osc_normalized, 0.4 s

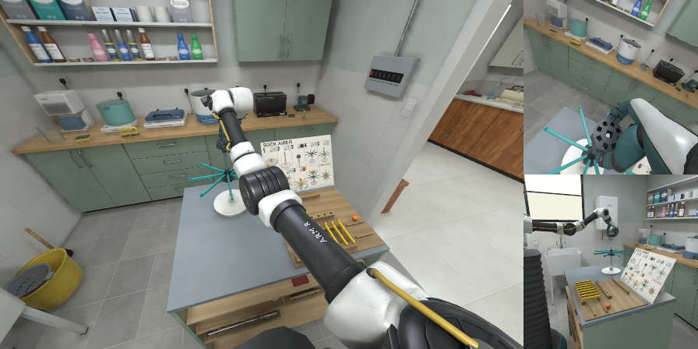R 737 -179 363, 5 27 -96, 98 -18 0, 54, tips 15 10 124, 24 80 126, 6 80 125, -10 42 56, -22 42 51. Base. Camera 72 -40 692, 72 -34 -60, -43 -90 0

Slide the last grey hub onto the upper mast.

[-0.001, -0.004, -0.059, 0.000, 0.000, 0.000, 0.17, 0.000, 0.000, 0.000, 0.000, 0.000, 0.000, 0.000, 0.000, 0.000, 0.000, 0.000, 0.000, 0.000, 0.000, 0.000, 0.000, 0.000, 0.000]
